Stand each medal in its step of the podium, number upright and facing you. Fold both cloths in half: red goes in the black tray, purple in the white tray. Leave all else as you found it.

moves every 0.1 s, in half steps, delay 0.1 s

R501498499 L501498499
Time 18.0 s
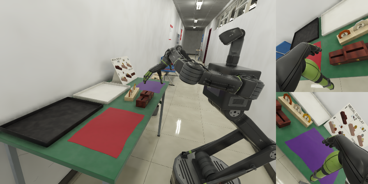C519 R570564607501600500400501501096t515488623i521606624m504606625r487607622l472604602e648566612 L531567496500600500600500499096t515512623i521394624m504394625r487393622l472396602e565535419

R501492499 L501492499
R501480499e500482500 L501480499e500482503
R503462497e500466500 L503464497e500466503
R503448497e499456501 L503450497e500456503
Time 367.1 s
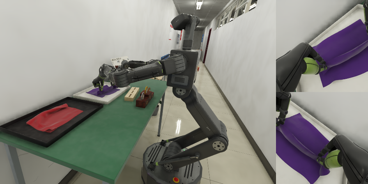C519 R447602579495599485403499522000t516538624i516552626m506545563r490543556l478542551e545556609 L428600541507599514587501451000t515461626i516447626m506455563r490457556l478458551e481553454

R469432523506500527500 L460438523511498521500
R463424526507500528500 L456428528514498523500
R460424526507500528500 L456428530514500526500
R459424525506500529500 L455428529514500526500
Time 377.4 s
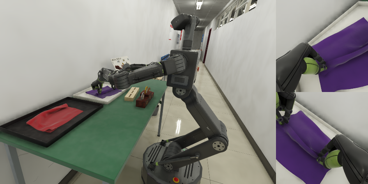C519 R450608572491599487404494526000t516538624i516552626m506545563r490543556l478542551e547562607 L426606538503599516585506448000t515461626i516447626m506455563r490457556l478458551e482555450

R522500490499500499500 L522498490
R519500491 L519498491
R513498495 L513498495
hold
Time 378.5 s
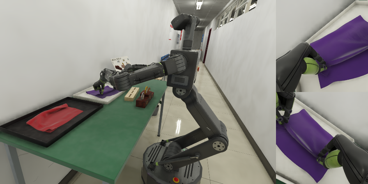C519 R454608570491599487404495526000t516538624i516552626m506545563r490543556l478542551e549564609 L430606535503599516585506448000t515461626i516447626m506455563r490457556l478458551e483556446

R484468512502500507500 L484468512503500506500
R486468512502500507500 L486466512503500506500
R492468506 L493468507502500504500
R501474501 L501476501
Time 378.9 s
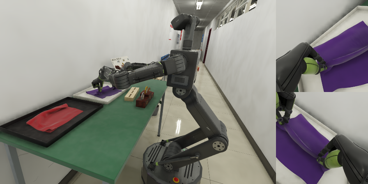C519 R450603572488599488404491526000t516538624i516552626m506545563r490543556l478542551e548561609 L427601538501598517585509448000t515461626i516447626m506455563r490457556l478458551e482554448

R510486495 L510488495
R517500494501502501500 L517498491
R515510492e504504504 L515508492
R510516495500500500500 L510514495e501502496
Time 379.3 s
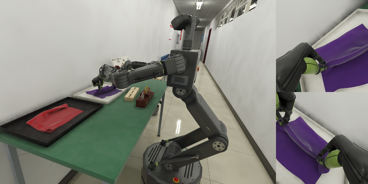C519 R451600572487598489404490526000t516538624i516552626m506545563r490543556l478542551e548561610 L428598537500598517585509448000t515461626i516447626m506455563r490457556l478458551e483553446

R503518500 L503518500
R499520504499500499500 L497518503499500499500
R495520506498500496500 L495522506497500497500
R490520508498500496500 L492520506498500496500
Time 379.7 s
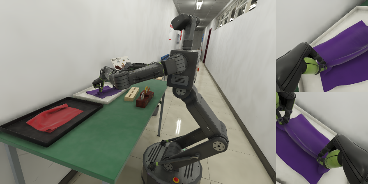C519 R452604571487599489404491526000t516538624i516552626m506545563r490543556l478542551e549562610 L428602537500599517585509448000t515461626i516447626m506455563r490457556l478458551e483554446

R490518508498500496500 L492518509498500496500
R492516506498500496500 L492516506497500497500
R497510503500500497500 L496510504
hold
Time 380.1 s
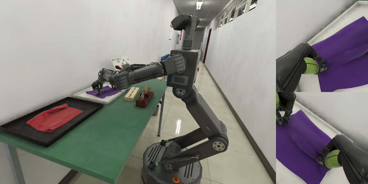C519 R450608572491599487404494526000t516538624i516552626m506545563r490543556l478542551e547563608 L426607538503599515585505448000t515461626i516447626m506455563r490457556l478458551e482556450

L503498500500500500500
hold
R501498501
hold
R507496498499500499500 L507494495499500499500
R513494495497500494500 L512492492497500494500
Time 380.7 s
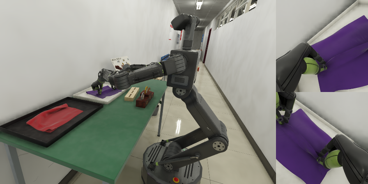C519 R450609573491599488404495526000t516538624i516552626m506545563r490543556l478542551e547563607 L426607538504599515585505448000t515461626i516447626m506455563r490457556l478458551e482556451

R514494494497500494500 L514492491497500494500
R515494492497500494500 L514496491497500494500
R515496492498500496500 L515498492
R514498494 L514498494499500499500
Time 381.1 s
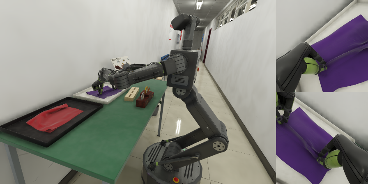C519 R452609571495599485403499526000t516538624i516552626m506545563r490543556l478542551e547562608 L428607536507599513585501448000t515461626i516447626m506455563r490457556l478458551e482555449

R510500495 L510498495
hold
R503498500
hold
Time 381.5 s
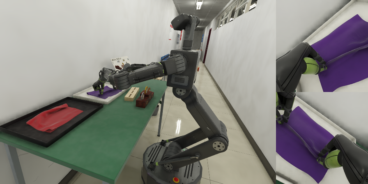C519 R454609570496599485403500526000t516538624i516552626m506545563r490543556l478542551e547563608 L430607535508599513585500448000t515461626i516447626m506455563r490457556l478458551e483555448

hold
R497486503502498504500 L499484501502498504500
R490472505503494508500 L493470505506494508500
R486462506503492511500 L490458505508490512500
R486456506504492514500 L492452503506490514500
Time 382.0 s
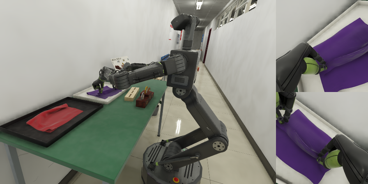C519 R452605571493599487403496523000t516538624i516552626m506545563r490543556l478542551e547562609 L428603536504599515587504451000t515461626i516447626m506455563r490457556l478458551e483554447

R493452502502494513500 L503450497506494511500
R504452496501496511500e504482514 L517454491505498510500e502482474
R518466489502498507500 L528470485
R528482485 L533486481
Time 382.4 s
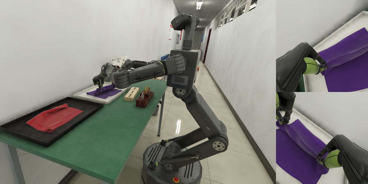C519 R451596571485598488403487519000t516538624i516552626m506545563r490543556l478542551e548559611 L429593535495598519588514454000t515461626i516447626m506455563r490457556l478458551e483552443

R530502482 L533502484
R530512484499500499500 L530512484500500497500
R529518486498500496500 L530518484498500496500
R529518486 L530518484498500496500
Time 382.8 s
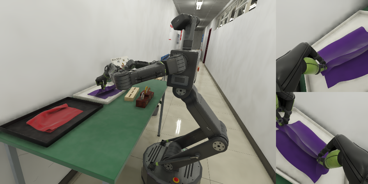C519 R457597567485598488403487519000t516538624i516552626m506545563r490543556l478542551e550560613 L436595531496598519588513454000t515461626i516447626m506455563r490457556l478458551e485552438

R526514486498500496500 L529514486498500496500
R524512489 L525512487497500497500
R515506495500500497500 L515506495
R507502498
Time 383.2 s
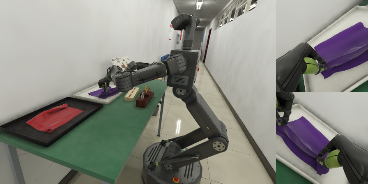C519 R462600564487598487402490519000t516538624i516552626m506545563r490543556l478542551e552563614 L441598528498598518588510454000t515461626i516447626m506455563r490457556l478458551e486553434

hold
hold
hold
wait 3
R504506501 L503504500
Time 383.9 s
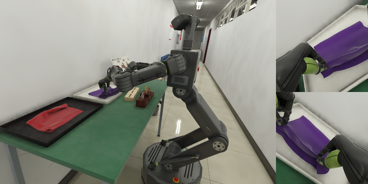C519 R462600564488598487402491519000t516538624i516552626m506545563r490543556l478542551e552563613 L441598528498598518588510454000t515461626i516447626m506455563r490457556l478458551e487553434

R504516501500500503500 L504514501
R502520504 L503518503
R497518506500500500500 L499518504499500499500
R495518509498500496500 L493518507498500496500
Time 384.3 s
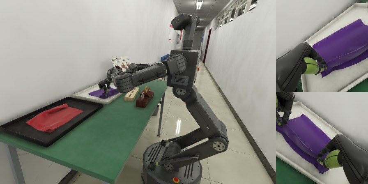C519 R462604565487598487402490519000t516538624i516552626m506545563r490543556l478542551e553564613 L441602528498598517588509454000t515461626i516447626m506455563r490457556l478458551e487554434

R492520509500502494500 L492518509498500496500
R489518509500502494500 L492516509498500496500
R492514506498500496500 L492514509498500496500
R496506504 L495508506
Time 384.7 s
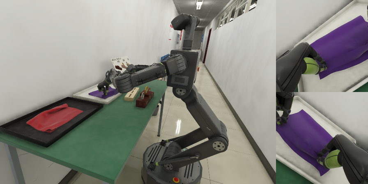C519 R459608566491599487402494520000t516538624i516552626m506545563r490543556l478542551e552565612 L439606530502599516589506454000t515461626i516447626m506455563r490457556l478458551e486556437

hold
hold
hold
R500500503t501511496i502489496r500500501l500500501 L501498501t501486495i502513496m500500501l500500501
Rt500502499i500499499m500499505r500498503l501499503 L499498501t501496497i501502498m500501505r500501502l501502502
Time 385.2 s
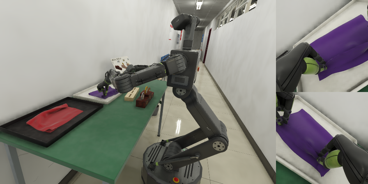C519 R459609566491599486402494520000t516538624i516552626m506545563r490543556l478542551e552565611 L439607530503599516589505454000t515461626i516447626m506455563r490457556l478458551e486556439

R499496501t500492500i499513501m500498508r500497506l501498507 L497496503t500508499i499491500m500502508r500502507l500501504
R497492503t499488500i498516500m500500506r500498508l500498505 L497492503t500512499i498483500m500500506r500502505l500502505
R496490504m500500503 L497490503t500513500i498486500m500500502
R497490503t500494500i500505499m500500502l500500502 L496490504t500507500i499494500m500500502r500500502l500500502
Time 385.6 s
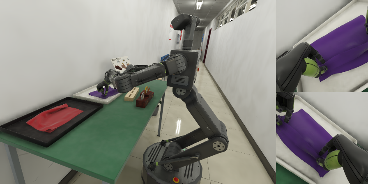C519 R458609567492599486402494520005t515532624i515562626m506544570r490540562l479540557e551565611 L438607531503599516589505454004t515467625i516439626m506456570r490459561l478460555e486556439

R496486502t500498500i500500499m500500502r500500502 L496486504t500502500m500500502r500500502l501500502
R496482504m500500502 L496482504m500500502r500500502
R497476503m500500502l501500501e492480503 L497474503m500500502r500500502l501500502
R497468503e490476505 L499468501m500500502r500500502
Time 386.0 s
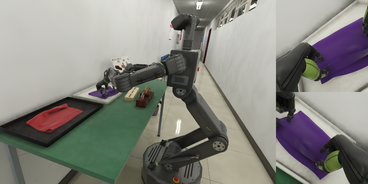C519 R457606568491599486402494520014t515526624i515567625m506544572r490540566l478540558e550564611 L436604532502599516589505454014t515474624i515432626m506456572r490459564l479461558e485555440

R499460501e492480503 L499460501l500500501
R501458501m500500501 L499460501
R501472501 L501472501e494482503
hold
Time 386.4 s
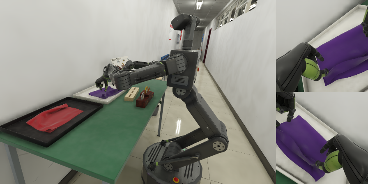C519 R456599568491599486402494520014t515526624i515567625m506543574r490540566l479539559e549559612 L436597532503599516589505454014t515474624i515432626m507456574r490459566l479461559e484552440

hold
R503498500
R504498501500502500500t500494500i500507500 L503498500t500505500i500496500
R509502508500510497500t500492500i500508500 L504502496499502499500t500508500i500492500
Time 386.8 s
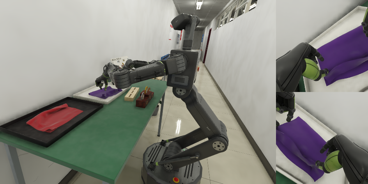C519 R456598568492599486402494520014t515526624i515567625m507543574r490540566l479539559e549559612 L436596532503599516589505454014t515474624i515432626m507456574r490459566l478461559e484551440

R514506518498520496500i500507500 L505508488497502497500
R517510520497528494500 L504516487497502497500
R515512519498528493500 L504518490497502497500
R510518512498518496500 L504518493
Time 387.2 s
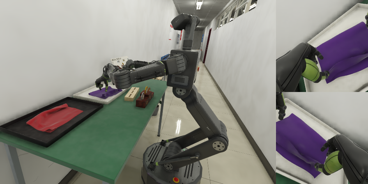C519 R458599571492599486406497533025t515519624i515575625m507544574r490540566l479539559e550560612 L436598530504599514588503453025t515481624i515425626m506456574r490459566l478461559e484551439

R506520508 L503518497
R504520504 L503516500500500500500
R503518503 L504512501
R503512500 L503506500
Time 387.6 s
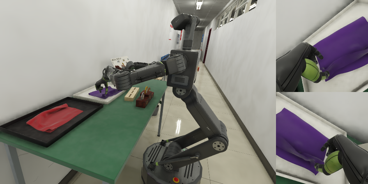C519 R459604573493599486408499540026t515519624i515575625m506544574r490540566l479539559e550562612 L436602529505599514588502452026t515481624i515425626m507456574r490459566l478461559e485553439

L503502500
hold
hold
R501498501 L501498501
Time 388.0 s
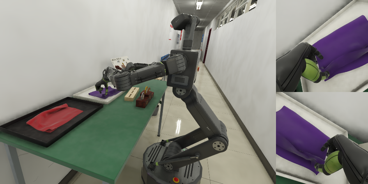C519 R459606573493599486408499540026t515519624i515575625m506544574r490540566l479539559e551563612 L436604529505599514588502452026t515481624i515425626m507456574r490459566l478461559e485553439

R504508504 L494508500
R506518505501500499500 L487518499501500501500
R506524505 L490524499
R504524501 L497524500
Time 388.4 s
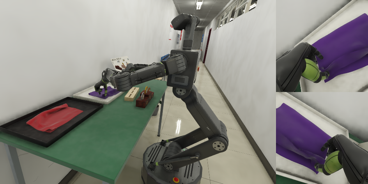C519 R460608573494599487408500540026t515519624i515575625m506544574r490540566l479539559e551564611 L434607529505599514588502452026t515481624i515425626m506456574r490459566l478461559e485554439

R503518500 L503518500
R503510500 L503510500
R503508500 L503508500
hold
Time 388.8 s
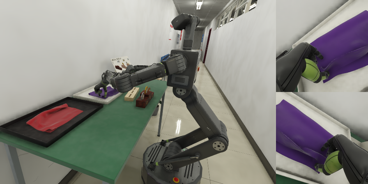C519 R460611573494599487408500540025t515519624i515575625m506544574r490540566l479539559e552565611 L434609529505599515588503452026t515481624i515425626m506456574r490459566l478461559e485556440

hold
R501506501 L501508499t501501500
Rt501499501 Lt501501500
Li500500499
Ri500500501
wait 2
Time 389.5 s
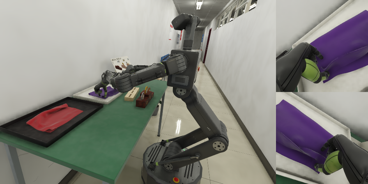C519 R460611574494599487408500540026t515518625i515575626m506544574r490540566l479539559e551565611 L434609529505599514588502452026t515482624i515425625m506456574r490459566l478461559e485556440

Lt501501501
Rt501495500i500505500 Lt501509501i500493501
R500508500t501484499i500516499 L500508500500500500500t501517500i500487500
R499508501t501482499i500518499 L499508501t501519500i500489500
R499506501t500483499i500516499 L499508501t500518499
R499506501t499487499i499509499 L499506501t499513499
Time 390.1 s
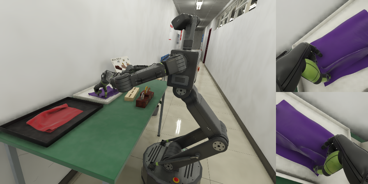C519 R459611574494599487408500540041t516510624i515587625m506544574r490540566l479539559e551565611 L433609529505599515588502452042t516492625i515413625m506456574r490459566l478461559e485556441

R499504501t499491499 L500506500500500500500
R499504501t499505501i500495501 L499506501t498502500i500501500
R499504501t500518501i501484501m500500497r500500498l500500499 L499506501t499492501i501507500m500500499
R497504503t500530499i502473500r500500497l500500497 L499506501t499484501i501512500m500500497r500500497l501500497
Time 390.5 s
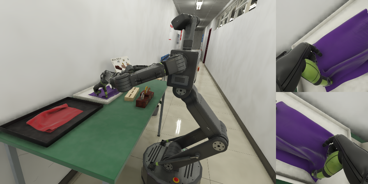C519 R458612574494599487408500540054t516499624i515594625m506544574r490540566l479539559e551565610 L432610530506599515588502452052t516502624i515413625m506456574r490459566l478461559e485556442

R497508503t501534496i502469497m500500497r500500497 L497506503t499479500i501515499
R494508503t501525495i502478495m500500497r500500497l501500498 L494508503t499483500i500510500m500500497r500500497
Rt500514497i501488497m500500497r500500497l501501498 Lt499488499i500505499m500500497r500500497l501500498
Rt499503500i500498500m500500497r500500497l501501498 Lt499491499i500502500m500500497l500500498
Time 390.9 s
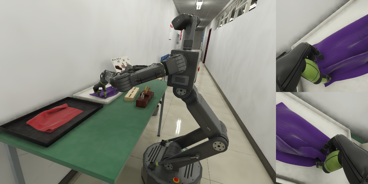C519 R457612575494599487408500540005t517533622i517562623m507544570r490540563l479539556e550565609 L432610530506599514588501452033t516490625i516427625m506456571r490460563l479461557e484556443

Rt499498502i499503502m500500497r500500497l500500498 L501508499499500501500t499493500i500501500m500500497r500500497l500500498
Rm500500497r500500497l500500498 Lr500499498l500499499
Ri499503501r500501498 Lm499500500r500499500
Rt499497501i499503501m500501500r499502500l500501500 Lm500500502r500499502l500500501
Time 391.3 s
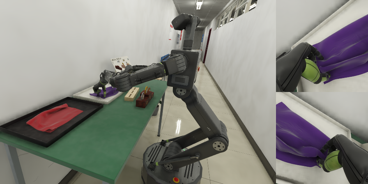C519 R457612575494599487408500540002t517535622i517561623m507544566r490540559l479540553e550565609 L431610530506599514588501452028t516486624i516429625m507456567r490459559l479460554e484556443

Rt499496501i499504501m500500502r499501501l500500502 Li499499500m500500503r500500503l500500502
Rt499496502m500500503r500500503l500499503 L503506497t499497500m500500503l500501502
R504502501m500500504r500500503 L501504499m500500503r500501502l500500502
Rt498496501i499503501r500500503l500499502 L501502499
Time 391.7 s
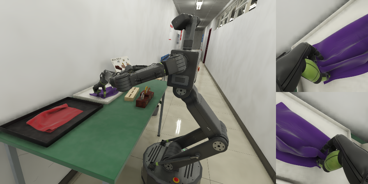C519 R457612575494599487408499540004t516534623i516563624m507544567r490541560l478540555e550565609 L431609530506599514588501452028t516485625i515428625m506456570r490459562l479460556e484556443

R504502501m500500503l500500502 L501500499m500500502r500500502l500500502
Rt499496501r500500502
R504500501m500500502
Rl501500501 L501500499
R501500501r500500501 Lm500500501
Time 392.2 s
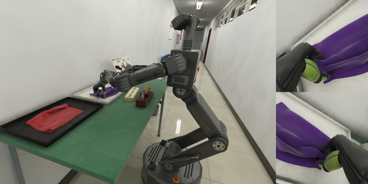C519 R457611575494599487408500540007t516532624i515565625m507544572r490541564l478540557e550565610 L431609530506599514588501452027t516485625i515428625m506456572r490459564l478461558e484556443

hold
R503500500m499500501
L501498499t499499500
hold
Ri500501500l500500501 L501500499
R503498500
hold
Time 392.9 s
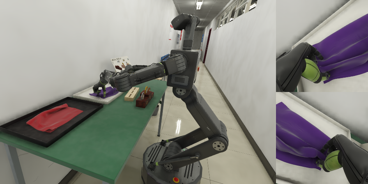C519 R457611575494599487408500540008t516531624i515566625m506544573r490541565l479540559e550565610 L431609530506599514588501452027t516484625i515428625m506457573r490459564l478461558e484556443

Lr500500501
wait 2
Rt499497501i499502501 Lt499500500i500499501
Rt499489501i499508501m500500501r500500501 Lt499504500i500493501m500500501l501500501
Rt499482500i499515500 Lt499508500i500488500
Rt500481500i500516500 Lt499509500i500488500r500500501
Rt500484499i501513499 Lt499508500i500491500
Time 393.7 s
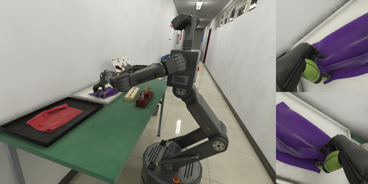C519 R457611575494599487408500540021t515522625i515574626m506544574r490541566l479540559e550565610 L431609530506599514588501452033t515487625i515421626m506457574r490459565l479461559e484556443

Rt500489499i501508499 Lt499506500i500497500
Rt500493499 Lt500505499
Ri500499501
Lt500497500i500502500
